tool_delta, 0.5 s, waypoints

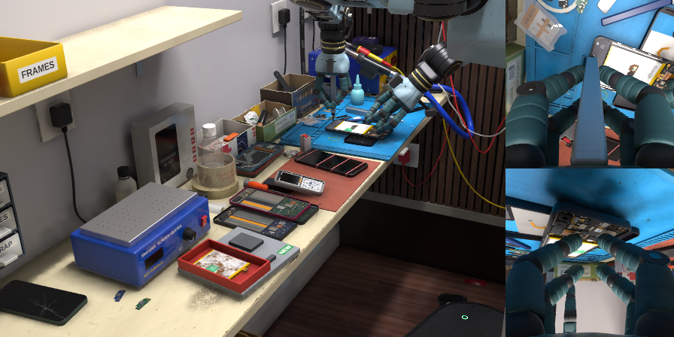R 277 601 1544, -71 70 6, -8 0 -100, 14, tips 19 -15 131, 19 15 131, -19 15 131, -19 -14 131. L 173 564 1607, -3 100 1, 97 3 -25, 7, tips 18 14 131, 19 -10 131, -19 -5 130, -19 5 130. Base. Camera 645, -2 42 91, 100 5 0

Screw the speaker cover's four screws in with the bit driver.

R505499505500501500503t500499501i500502501m500500500r500500500 L512517500500496348493t500484493i499526485m500520488r500479488 B500500500
